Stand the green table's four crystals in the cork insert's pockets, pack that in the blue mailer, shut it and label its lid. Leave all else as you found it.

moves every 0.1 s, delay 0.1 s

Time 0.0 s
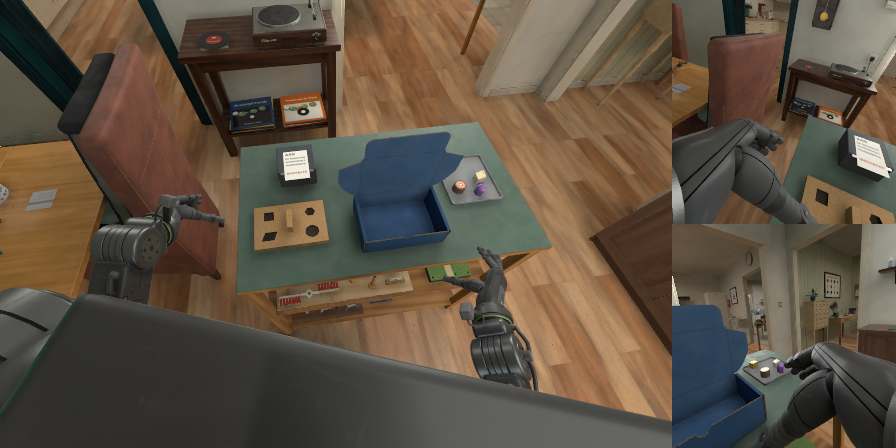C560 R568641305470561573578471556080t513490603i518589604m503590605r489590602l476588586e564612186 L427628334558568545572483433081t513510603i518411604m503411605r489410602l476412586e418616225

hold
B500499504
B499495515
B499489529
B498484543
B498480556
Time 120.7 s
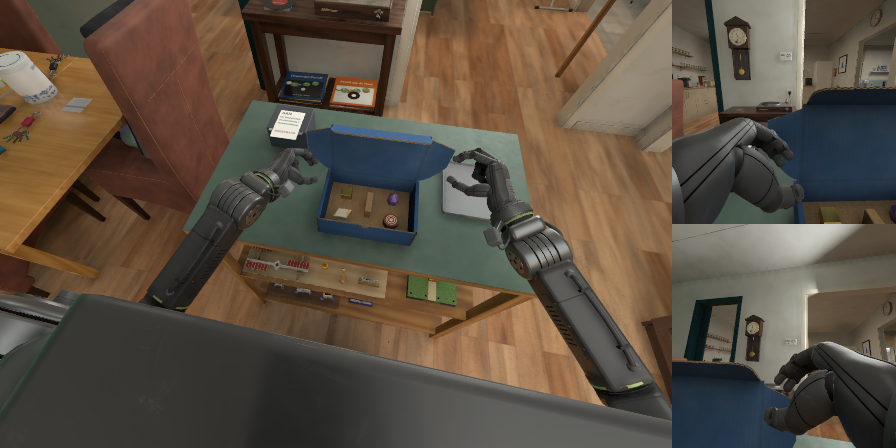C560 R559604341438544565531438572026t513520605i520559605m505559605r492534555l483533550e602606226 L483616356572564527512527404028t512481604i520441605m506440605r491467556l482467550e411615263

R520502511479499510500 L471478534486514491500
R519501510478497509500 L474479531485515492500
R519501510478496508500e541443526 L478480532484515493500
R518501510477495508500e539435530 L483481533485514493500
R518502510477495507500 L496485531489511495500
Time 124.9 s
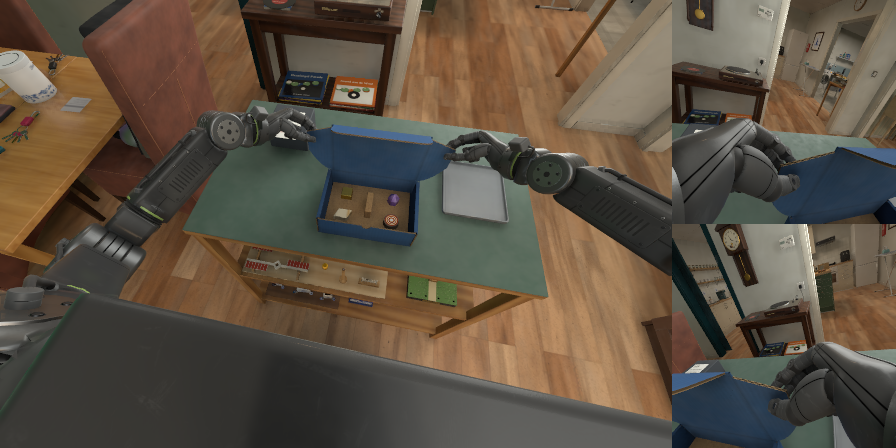C560 R561612360420556521526501597005t513530605i520546606m505549605r492534556l482533550e616573259 L484613373582556492491500400004t513469604i520452605m505454605r491467556l482467550e407600290

Rt500505500m500496501 Lt500496500i500505500m500501500
Rt500500499i499498499m501496500 Lt499500500i500505500m500500499
Rt500502499i499498499 Lt500495498i499501499m500503498r500500499
Rt500508497i498495498m500499498r500500499 Lt501491496i499502498m500506497r500500498l501500498
Rt501513496i498493498m499498498r500500497l500500498 Lt501486495i499503498m499507497r500500497
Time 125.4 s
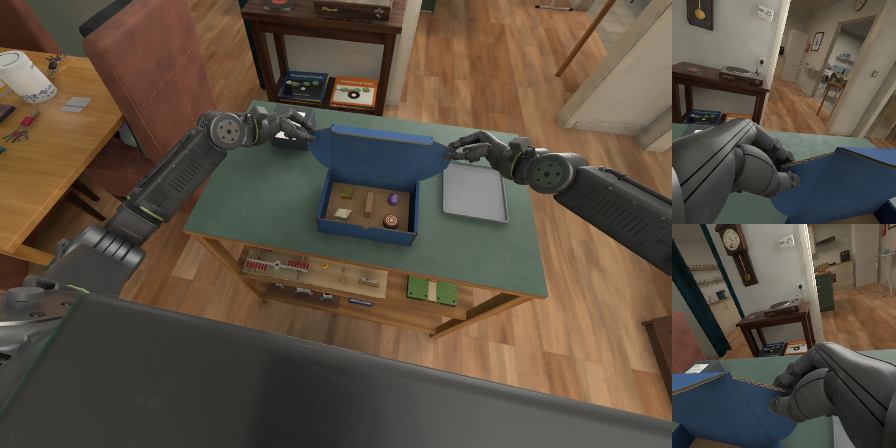C560 R561612360420556521526501596001t513531605i520544606m506545606r492534556l482533550e616573259 L484612373582556492491500400000t513468605i520456605m505455605r491467555l482467550e407600290

Rt501516495i498492497m499496497 Li499504498
Rt501514495 Lt501489496r500500498l501500498
R500500498500503500500r500500498l501500498 L499499499500498499500m500507497r500500498
R499500497501507500500r500500498 L499500497500493499500r500500498l500500498
R497501494501513501500r500500498l501500498 L499500495501487498500
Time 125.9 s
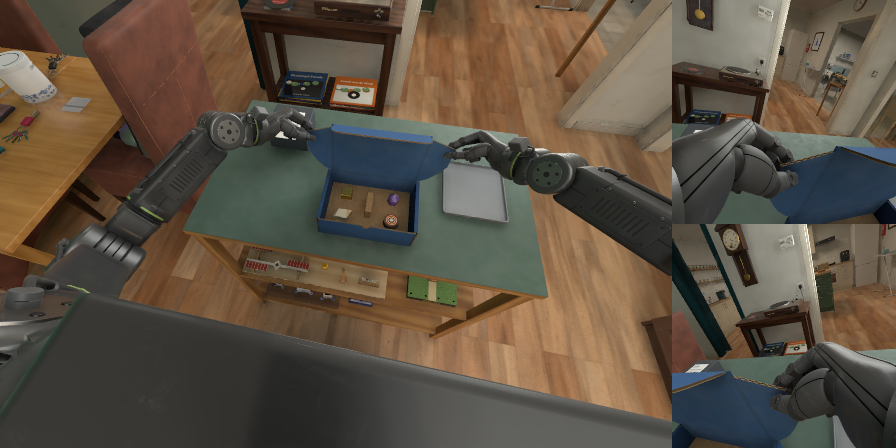C560 R561612360420556523528501596000t513533605i521544606m505545605r492534552l482533547e617572259 L484612373583556493492500400000t513467604i520455605m505455605r492467552l483467547e406600289

R495500492502518502500 L500500493501481497500r500500498l500500498
R495500492502522503500r500500498l500500498 L500500492501478497500
R496500493503525503500 L500500492501476496500
R497500494503527503500 L500500492501475496500m499508496r500499498l500499498
R496501493503527503500t502511496m500493497r499501498l500501498e474547484 L501500492501474496500
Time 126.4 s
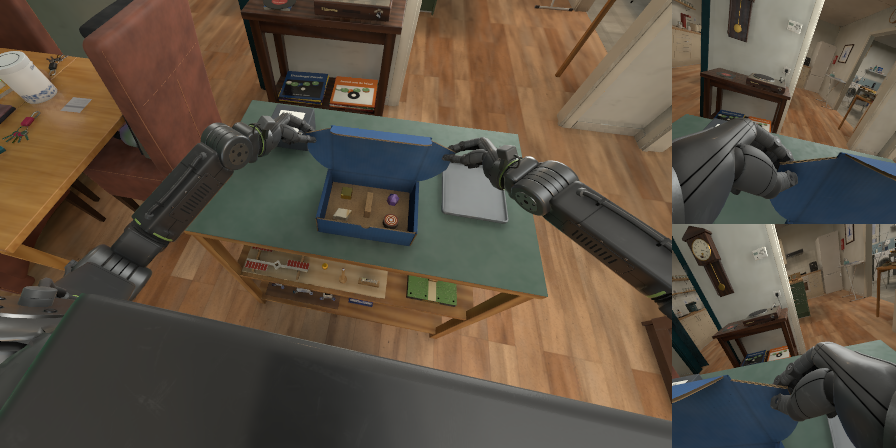C560 R560613358429553546554500584000t512534604i521543606m505547605r492534549l482533545e613588251 L484613372583552519521501402000t512466604i520456605m506454606r492467549l482467545e411609280

R495501492503527503500e471544488 L501500491501474496500
R494501490504527504500e468542490 L502501489502474495500
R492501489505527504500e464542490 L503501486502474495500t504490497i499503499m498510495r500499499l500499499
R490501487506526504500t503511496m498491496r500501499l500501499e461540491 L503502484503474494500
R487502485507525504500e457539491 L506503481503475494500e554519462
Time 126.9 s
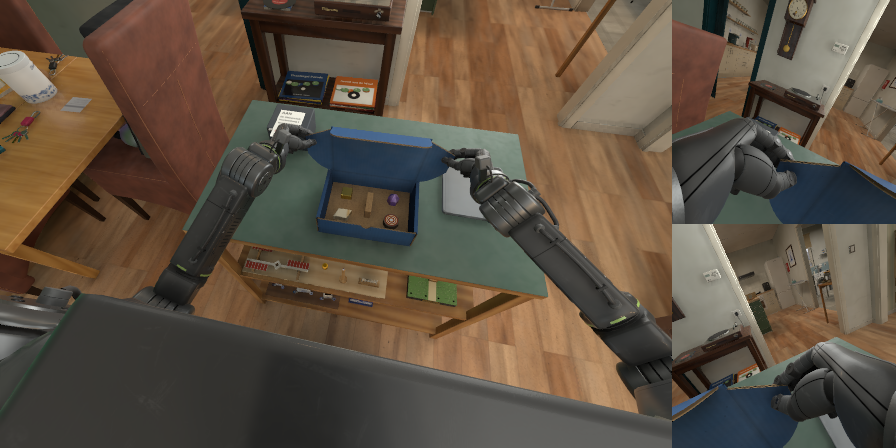C560 R559613355446548568578499563000t511534604i521543606m506547605r491535548l482534543e601604246 L484613369576547545551501414000t511466604i519455605m505453606r492466548l482465543e430622266

R482504482507524505500e453538491 L509504477504476494500m500510496r500499499e549514462
R476505480507522504500e452535490 L515505473504479494500e539509464
R470506479506517504500e454530490 L520506470504483495500t504492497i499505498m500511494e528506468
R469510479505512503500e461524488 L522509469504489496500m499512494e514503473
R471515477504507502500t503511496i497490496m500494497r500501500e471517484 L520514469503494497500e500501476
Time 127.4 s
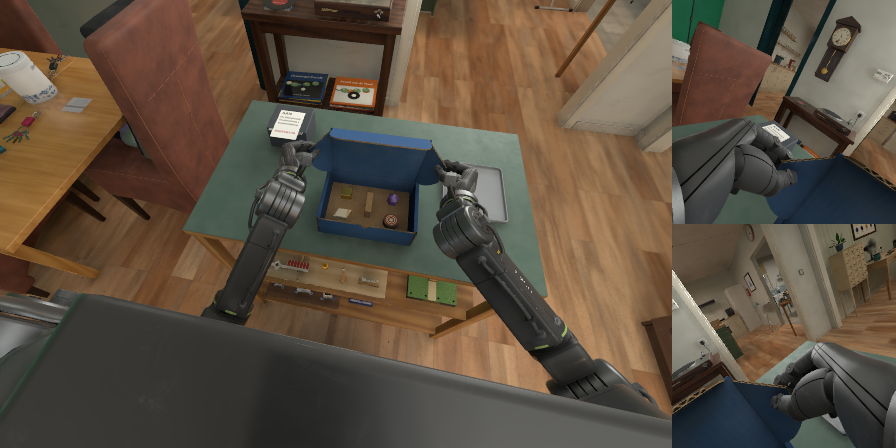C560 R551614348467538586593499536000t513534604i521545606m504545604r491535547l482535542e585617242 L489614359561538569575500434000t513466604i519455605m506455605r492464547l482465542e444626253

R477521476504503502500e482512478 L513520469503498497500e486500478
R483526474505501502500e490508473 L506526470504500496500t501489496m499507496e474498480
R488530476506499502500 L501530473505501495500e469496482
R492532478506499502500 L498533477505501495500e474496482
R494528484505499502500 L498528483504501495500e483496484
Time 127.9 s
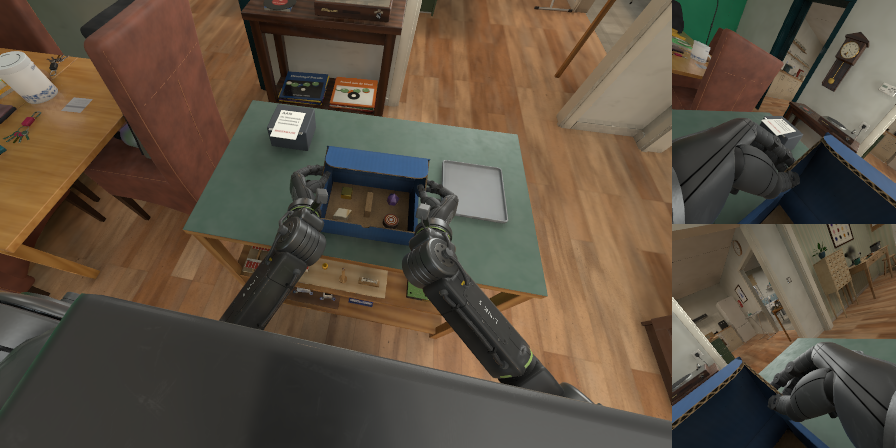C560 R546622339469531590595499533001t514532605i523547607m505546605r492536547l482535542e580620232 L491622349560531573577501436001t514467604i520453605m506453606r492464547l482465542e436625245

R496519490503499502500 L500519490e492498489
Lm499511495
hold
R498503500
hold
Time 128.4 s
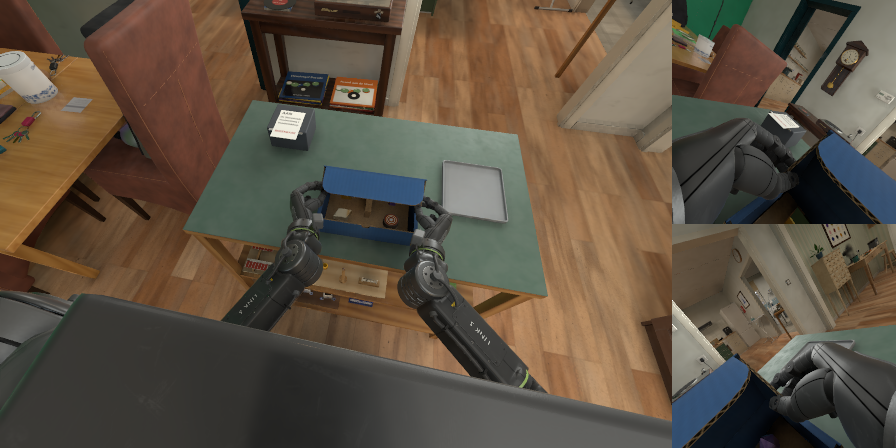C560 R545627336469526591595499532001t513533604i523547607m505546605r492536547l482535542e580620228 L490627346561526574577500436002t513468604i520453605m507453606r492464547l482465542e434624242

Rt502509497i496490497m500496498 Lt502489496i499505498m498510495
Rt501503499i499497499m500499499 L501502500t502491497
Rt500499500i500501500m500501500 L500502500i499504499
Rt500499500 Lt502492498m498509496
R499500499t500499500i501505501m500503501 L499502500
R503495491499499500500t500498500i500504500m500503500
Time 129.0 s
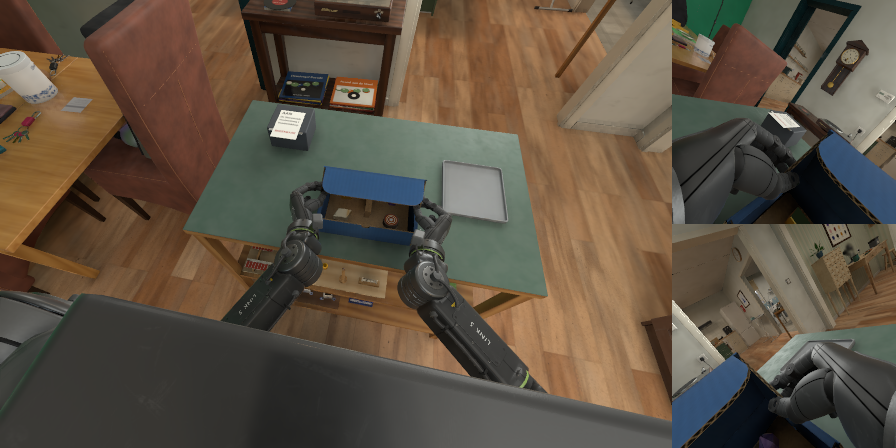C560 R545627336469527591594499533004t513530605i523547607m505547605r492536547l482535542e580620228 L490627346562526574577500436002t513468604i520453606m506454606r492464547l482465542e434624242

R508490483498497499500t500495499i500506498m500506500r500499501l500499501 Lm499508497l500500501
R514485485495493499500t500491500i498512497m500509500r500500503l501498502 Lm500507497r500500501
R516482494491488498500i499510498m500507500r500499504l500499503
R515482505488484498500t501496499i498505499r500497504l500499503 Lt500491497i500503499m500506497
R513483512487481498500t501499499r500498504l500499505 Lt499493498i500502499
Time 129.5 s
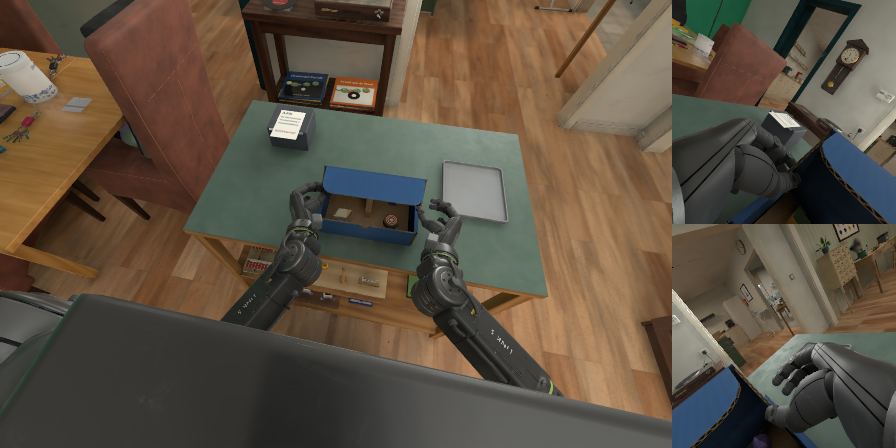C560 R549623332460535585590501543024t512521605i521559605m505556605r492535551l482534545e591615226 L490627346562527574577500436002t515469605i520454605m506454606r492465548l481465543e434624242

R512483516486480498500t500501500i499498500 Lt498494498m499505497r500500501l501501501
R512484517486480497500r500500502 L500500500500501500500t498493498m499506497
R512484517486480497500r500500502 Lt499492498i499503499
R512485518486480497500l500500501
R510485518485480497500
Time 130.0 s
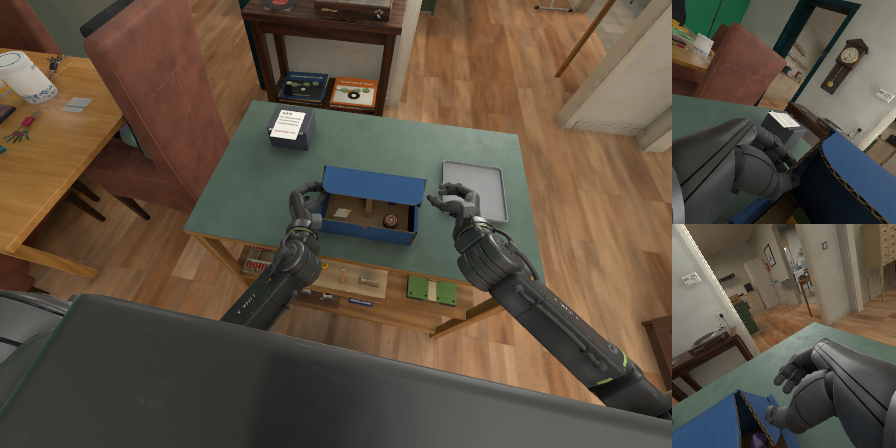C560 R553617338441551563576509565022t513522605i520557605m505557605r492533555l482533549e607601236 L490627346562527574576500435002t513468605i520453605m505454606r492465549l482466544e433624241

R508486519485480497500e527457532 L500501500
R502489521485480497500e518462535
R497492523486480498500
R489495526486480498500
R481499528486480498500
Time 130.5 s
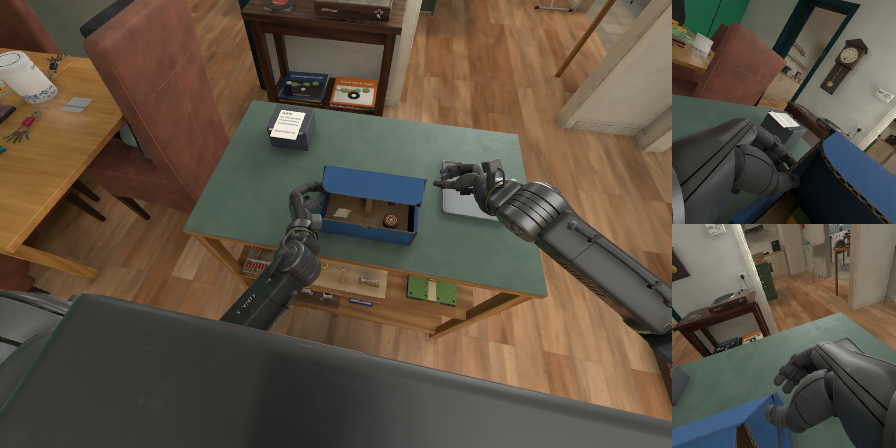C560 R554614345430562536558520579022t513522605i520557605m505557605r492533555l482533550e613587250 L490627346562527574576500435002t513468605i520453605m505454606r492465549l482466544e433624241

R475501530486480497500
R470504531486480497500
R466505530486481497500
R462506528486481497500
R458506522488483497500
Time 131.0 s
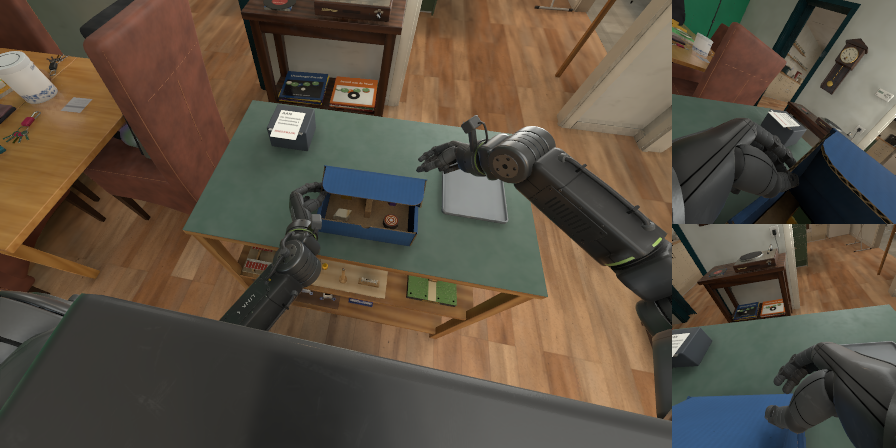C560 R543616356427568503536535586022t513522605i520557605m505557605r492533555l482533550e604584271 L490628346562527574576500435001t512468605i520454605m505455605r492465549l482466544e433624241

R454507515490485498500
R452507507493489498500
R454508502494492498500
R461508496496494499500
R471509493 Lt501494498m500504498
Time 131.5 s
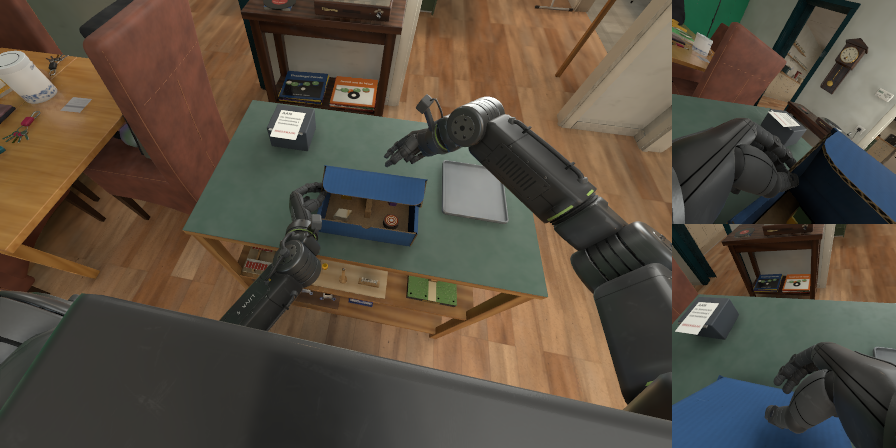C560 R526619360430569481522545587022t513522605i520557605m505557605r492533555l482533550e590584284 L490628345562527573576500435000t512468605i520454605m505455605r492465549l482466544e433624241

R483507493499498500500 Lt501493498m500505498
R491504495e498500502 Li500503499
Lt501494498i500502499m500504498
Lt501495498
R500500498t500499500 Lr500500501
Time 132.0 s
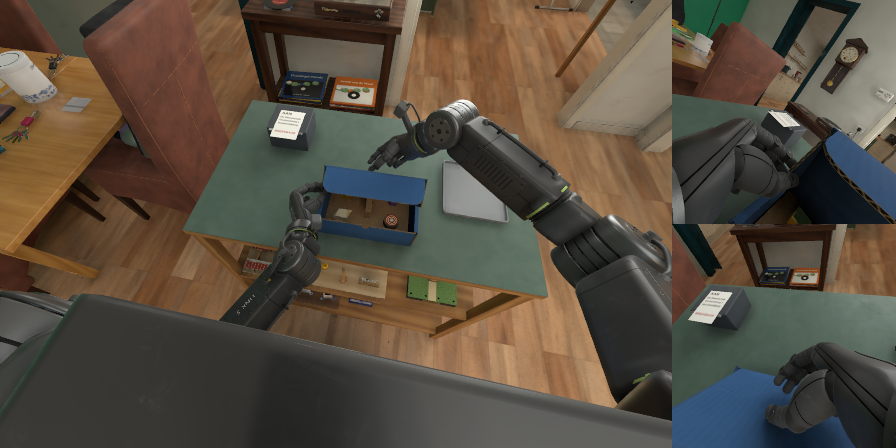C560 R520621359431569478519547586021t513523604i520557605m505557605r492533555l482533550e588584285 L490627345562527573576500435000t513468605i520454605m505455605r492465549l482466544e433624241

Ll500500501
Lt500497499i500501500m500502499
Rt499498500 Lt500499500i500500501m500500501r500500499l500500499
Lt500501500i500499500m500499500r500500499l500500499
R500500499 Lt500501500i500498500m500498500
Lt500502500i500497499m500497499
Lt500503500i500497500m500497500
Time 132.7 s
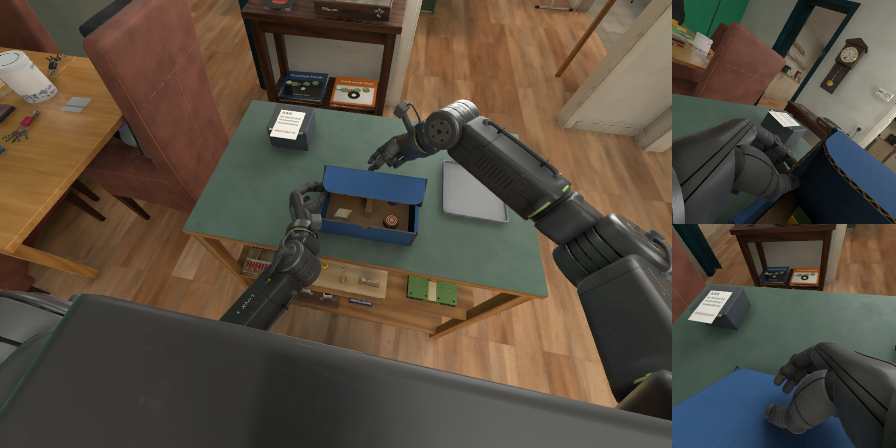C560 R520621359431569478519547586021t514523604i520557605m505557605r492533555l482533550e588584285 L490627345562527573576500435005t512470605i520452605m505453605r492465549l482466544e433624241

Rt498497500 Lt500507500i500493500m500492500r500500502l501501502
Lt500506500i500495500l500501503
Rt498497501 Li500496500r500503503
Lr500502503
Rt497498501 Lr500502503l500500501
Lr500500502l500500501
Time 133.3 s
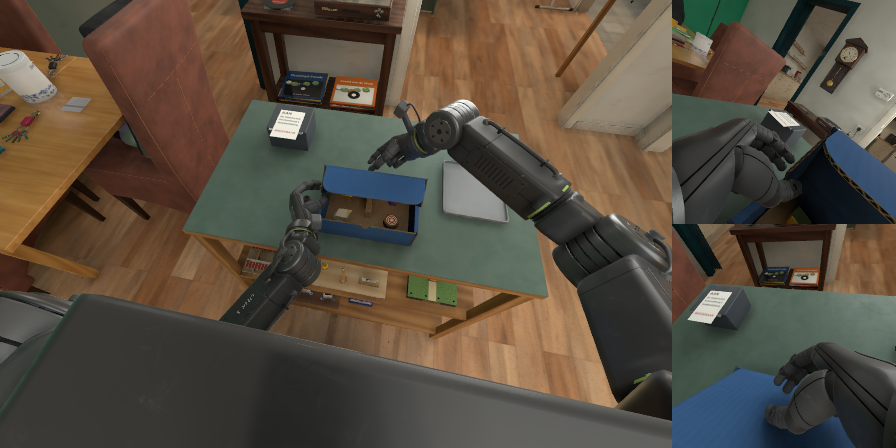C560 R520621359431569478519547586022t513523605i520557605m505557605r492533555l482533550e588584285 L490627345562527573576500435018t512476605i520446605m505445605r492467553l482467547e433624241

Rt497497500 Lr500499503l501500503
hold
L496498494
L490497486
L485493474499501501500
Rt496497500 L484486464499504501500e471488475
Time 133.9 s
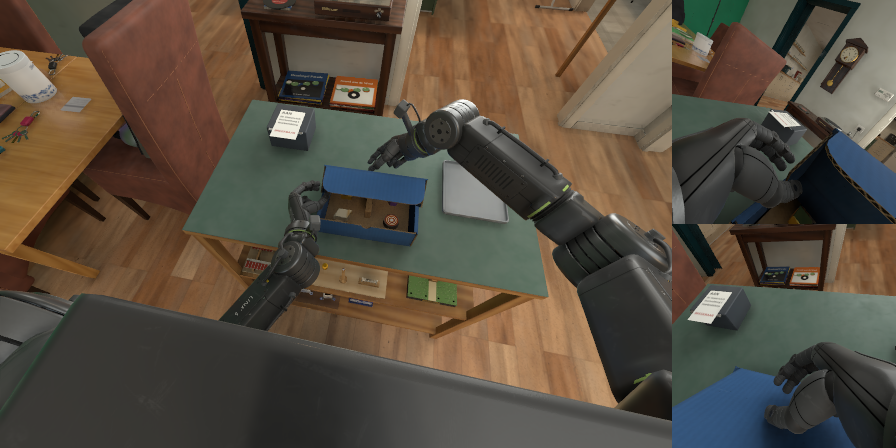C560 R520621359431569478519547586022t513522604i520557605m505557605r492533555l482533550e588584284 L488627343563527573576500435018t512476605i520446605m505445605r492466556l482467550e430623237

L490474461498507503500e467486482
L502460467497510504500e469489498
L515451478496512504500e480496518
L526446491496513504500e496504537
Rt497496501 L534454500497512504500e512510545
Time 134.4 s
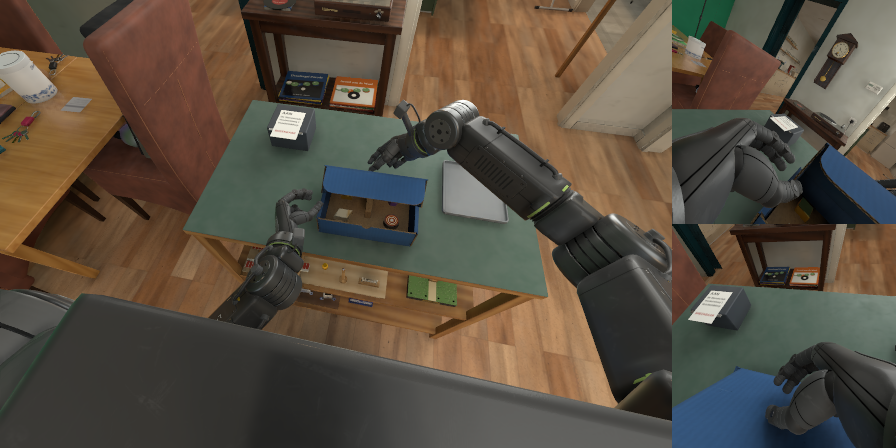C560 R520621359431569478519547586022t512522604i520557605m505557605r492533555l482533550e589585285 L488615331569533565569500428019t512476605i520446605m505445605r492466556l482467550e421620238

L540469505498509503500e526512541
L540486506499506502500
L537499505
L527508503
R499500497 L516514500500501500500
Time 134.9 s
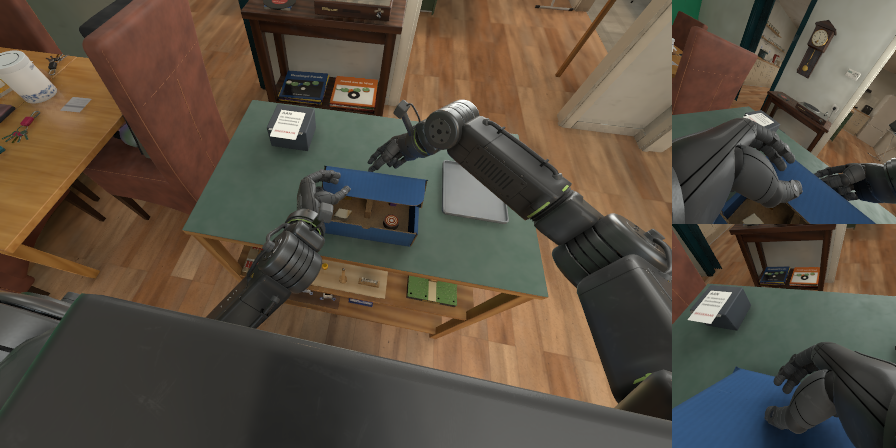C560 R520622359431569478519547586022t512522605i520557605m505557605r492533555l482533550e588584284 L504606333573537557561500421019t512476605i520446605m505445605r492466556l482467550e432624248

R499501496 L506520497
R499502494t497497500 L501524495
R499504492502501499500 L499528493e491498488
R499505491506501499500 L499532493
R498506489509502498500 L499534494
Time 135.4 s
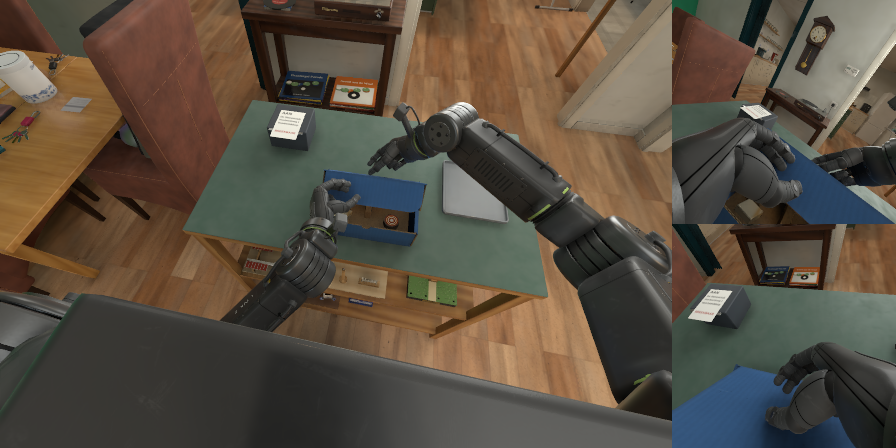C560 R520623357431569479520546587024t511520605i520557605m505557605r492533555l482533550e590586283 L505615332574537557561500421018t512476605i520446605m506446605r492466556l482467550e431624244

R498507488512502498500t500499500 L500536495
R498509486513503498500t501501500 L499536496
R497512485515503499500 L499537495e498498489
R497512486515503499500t501501500 L499533496m499497501
R497512488513503499500t501501500 L499528496
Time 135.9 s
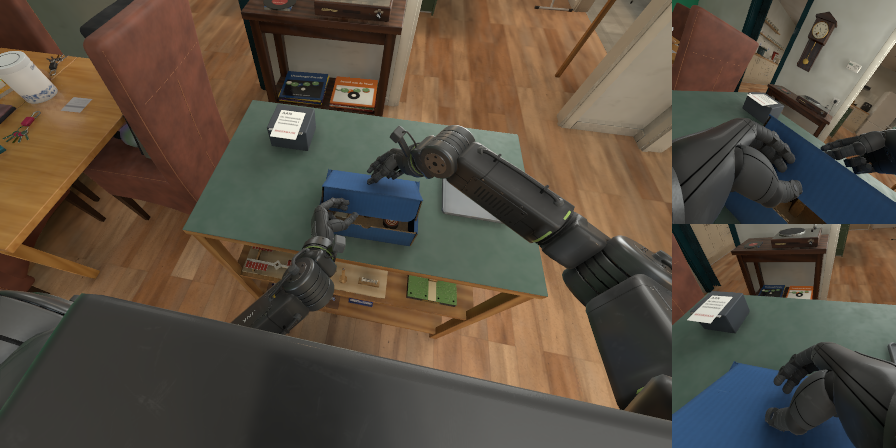C560 R519627353433574496525528593023t512521605i520557605m505557605r492533555l482533550e594591276 L505630330573537557561500421017t512476605i520446605m505448604r492466556l482467550e430623239

R497511491511503499500 L500519497m499496502
R497511492509503500500 Lm500496502
R498511493509503500500 Lm500496502
R498511493508503500500 Li500498501
R498510494507503500500 Lm501497501
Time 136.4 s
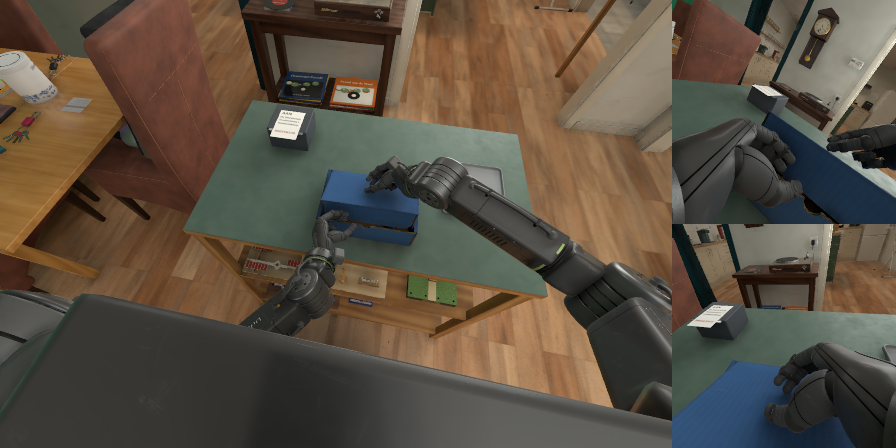C560 R518630350433574508528516595020t515524604i520557605m505557605r492533555l482533550e594596270 L505635329573537557561500421018t512476605i520447605m504446606r492466556l482467550e430623237

Rt496497500 Lm501497500
Li500496501
Rt495496501m500499501 Lm501497500
Rt494495501 Li501495501
Rt496500500i499498500m500499500
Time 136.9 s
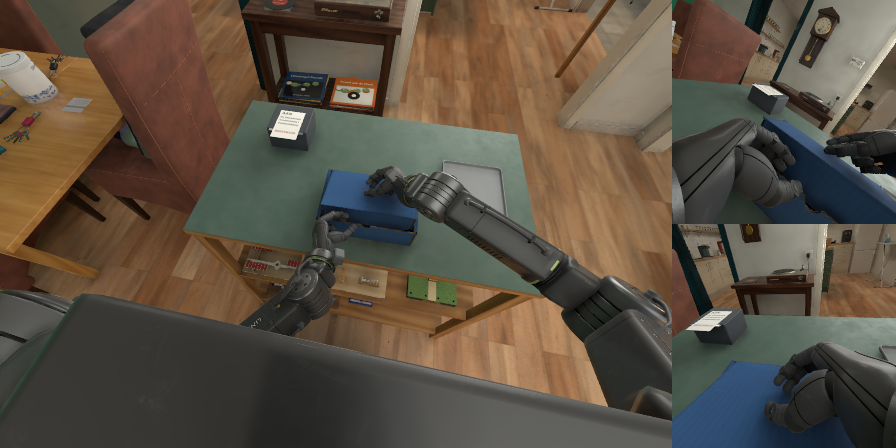C560 R518631350433573513530511595020t515524604i520557605m505557605r492533555l482533550e594598268 L505636329573537557561500421017t512476605i519448605m505446605r492466556l482467550e430623237

Rt497505499i499496499m500497499r500501498l501501498 L499497500i502494501
R498506498501500499500t498504499m500498499r500500497 L495494492
R498507496503501499500t497502500i500499500 L490492484500500502500i502494501
R498508493504502500500t498499500m499498500r500500498l500500498 L484491490498500508500i501495501
R497507490504502500500t499497501i500502501r500501499 L481492501496501515500i500501500m500501500e483497513
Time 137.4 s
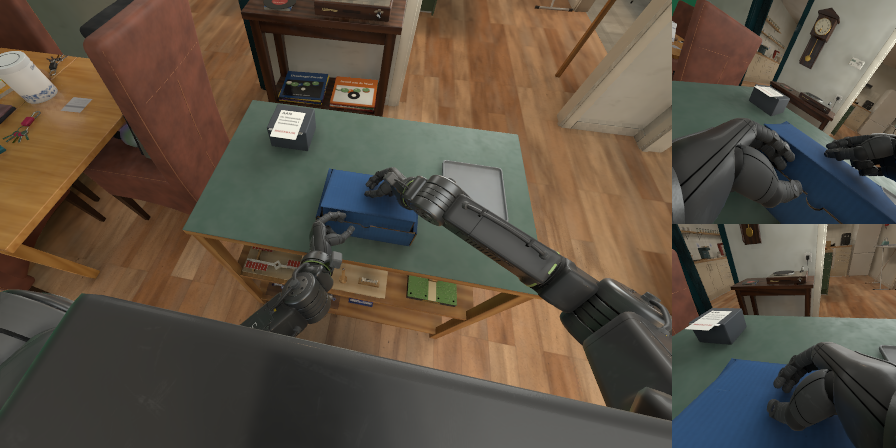C560 R518633349434573516531508595015t513528604i520554605m506557604r492534552l482533548e594600266 L502634326572539557561501421022t512476605i521442606m506443606r492466556l482467550e427622234

R497507487504502500500 L480493516495501520500i499503500e485500529
R496509486504502500500t499495501i500502500m499498500r500500502l500500501 L481495524494501522500i499504499m500502499e489501537
R496510485504502500500 L482497528494501523500e493502540
R497509486504502501500m499497500 L484497525495501520500
R498506490t500499500r500500502l500500501
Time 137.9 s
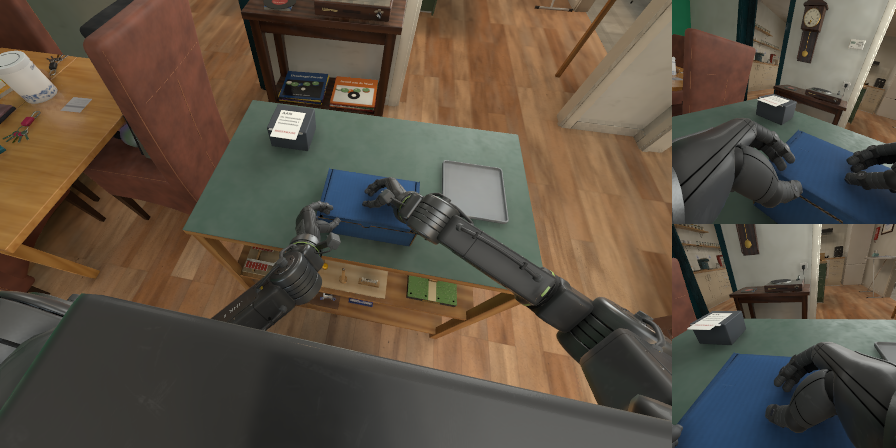C560 R517635344434572522534502594022t512522605i520556605m506559605r492534553l482533548e593604260 L494633334558562552558512420019t512477605i520446605m506445605r492466556l482467550e423622247

Rl500500501 L495498507
Rm499497500r500500502l500500501
Rm499496500l500500501
hold
R500499499500500500500m499495499l500499501
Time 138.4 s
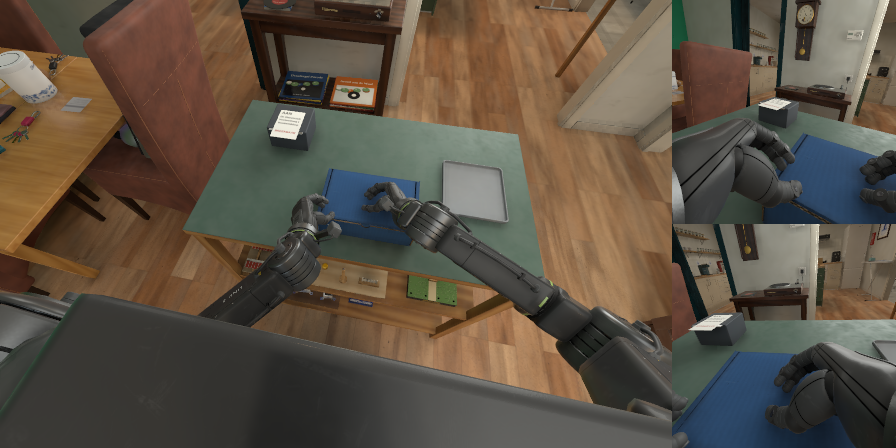C560 R517635343434571524534500594022t512522604i520556605m505557606r492534556l482533549e593605259 L493633336555566551557514419019t512477605i520446605m506445605r492466556l482467550e423622250

hold
hold
R500499500m500499500
Rm501502500
R500500499m501503500 L499500499500500501500
R499502498 L498500501499500502500
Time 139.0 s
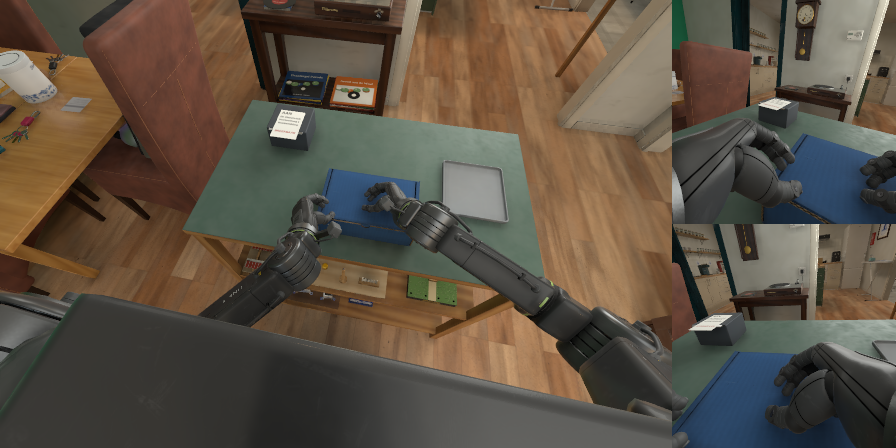C560 R517635343434571524534500594020t512522605i520556605m505555605r492534556l482532550e593605259 L493633336555566551557514419019t512477605i520446605m506445605r492466556l482467550e423622250

R499503496 L495499506499500506500
R498504492 L488498517498500512500
R498505488 L481498530498502517500
R498506488500501500500 L473499542501504519500
R498506490m499498500 L467499550504506516500e476485539
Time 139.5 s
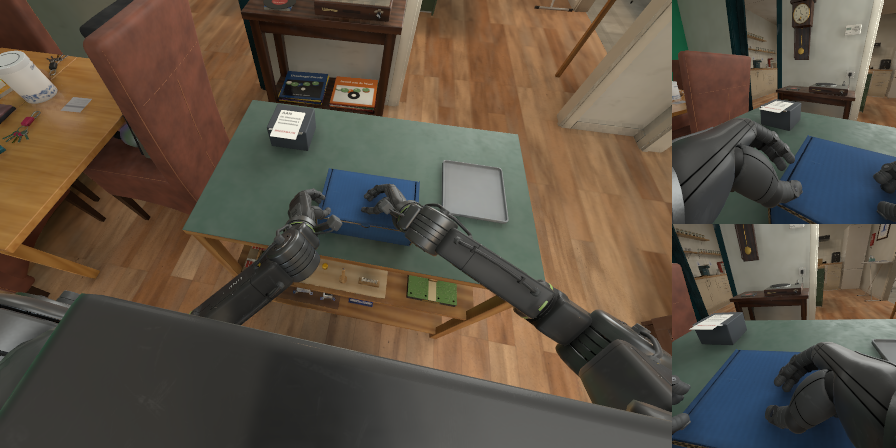C560 R517637341434571524534500594022t512522605i520556605m506558605r492534556l482532550e593606257 L488633344545575549553522418019t512477605i520446605m506445605r492466556l482467550e421621258

L464499552509509510500
Rm499498500 L463499552513511503500
R499503497m499497500 L465500547516513497500
Rm498496500 L468500543518514495500
L470500540518515495500
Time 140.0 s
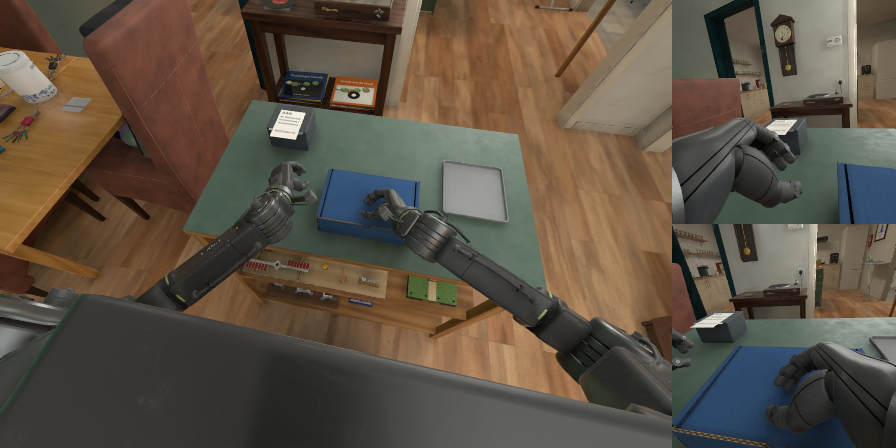C560 R517637339434571525535499594023t512522604i520556605m506559605r492534556l482532550e593607255 L475633363546570554541537416019t512477605i520446605m506445605r492466556l482467550e410614267

Rm498495500 L471500539518515498500
Rm499494500 L473501537517515503500
L476501534517514507500
Rm499493499 L480501530515513512500
L483501526514511515500
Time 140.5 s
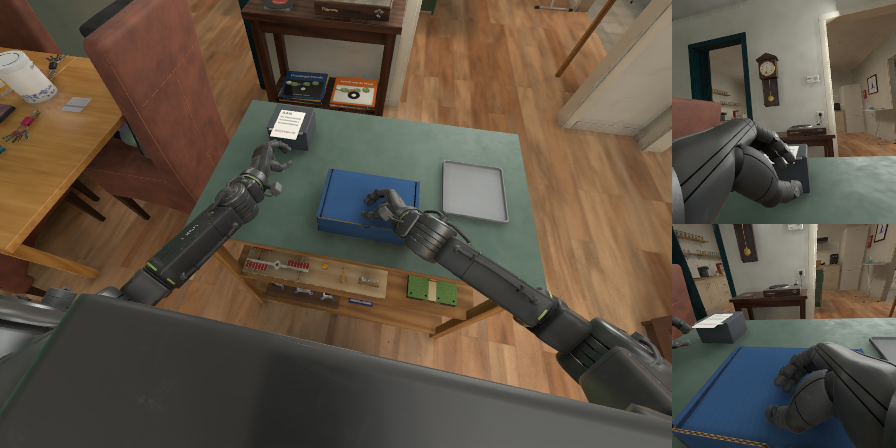C560 R517637339434571526535499594022t512522604i520556605m506558606r492534556l482532550e593607255 L465633379557558559523557421019t512477605i520446605m506445605r492466556l482467550e411613270

L485501524513509517500
L486501523513508518500
L487502523512507518500
L489504522511507517500
Rm498495498 L493508521508505513500e525502520
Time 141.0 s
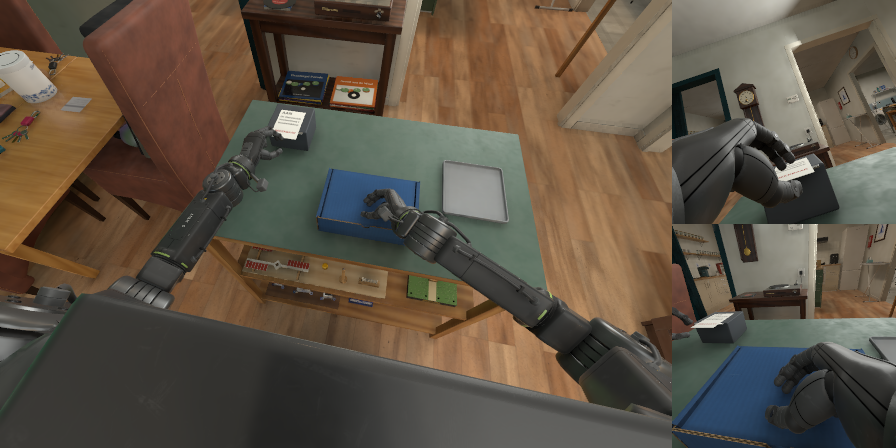C560 R517637339434571525535499594022t512522604i520556605m506557606r492534556l482532550e593607255 L459633389551559562498573432019t512477605i520446605m506445605r492466556l482467550e418615277

L496511518505503508500
L499509511
L501505505501501502500
hold
Rm500497500
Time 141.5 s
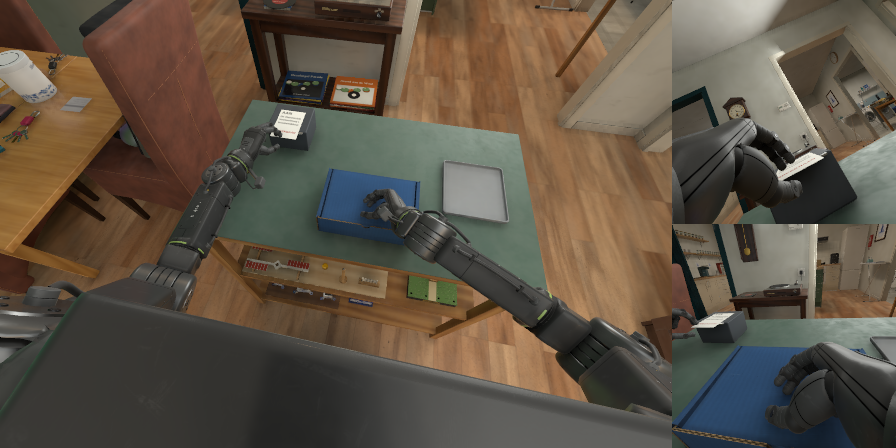C560 R516637339434570525535499594021t512522605i520556605m504555604r492534556l482532550e593607255 L457637395548560564488577437019t512477605i520446605m506445605r492466556l482467550e425615281

Rm500498500 L500499499
Rt500501500m500498501 Lt500501500i500498500m500499500
R501494498t500505500i500496500m500496501 L502499504500499500500t500502500i500497500m500497500
R502481499499499500500 L506500512
R515471503500497500500t500505500i500496500m500495500 L509501518
R534468508500494501500t500504500i500496500m500497500e533466506 L510500521
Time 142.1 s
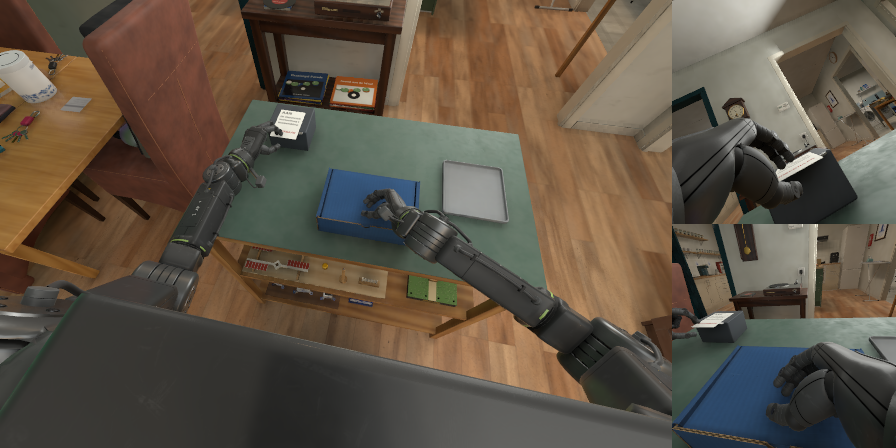C560 R517633339434571524534500594012t513527605i520553605m505551605r492534556l482532550e595605256 L459637398547560564488577437023t512478605i520443605m506442605r492466556l482467550e427614284

R552472512500492501500t500501500i501500500m500499500e544454502 L509500516
R563476514500490502500t500506498i500498499m500497499r500500499l501501499
R567479515500489502500t500501500i500497500m500499500r499500500l501500500
R568480516500489502500t500503499i500498500m500498499r500500499
R562482515500491502500t501505499i499498500m500498499r500500498l500500498
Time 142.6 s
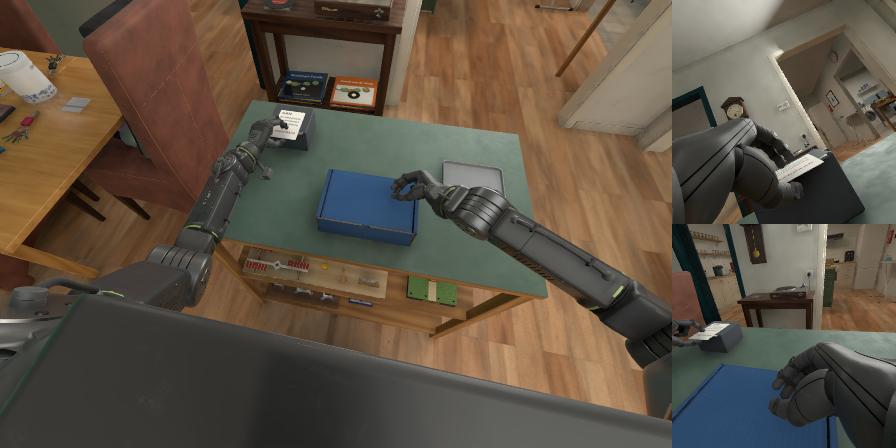C560 R540624344430570514521501598005t513531604i520549605m505548605r491534555l482533550e612585256 L461637402547560564488577437024t512478605i520443605m506442605r492466556l482467550e430612289

R554485514501493502500t500498500i500501500m500501500r501500500l500500501
R537489510t500502500i500499500m500499500r499500500l500501500
R521493505501497501500t500503499i500497499m500498499r500500498l500501499
Rl501500498
Rt500497501i500500501m500502501r500500501l500499501
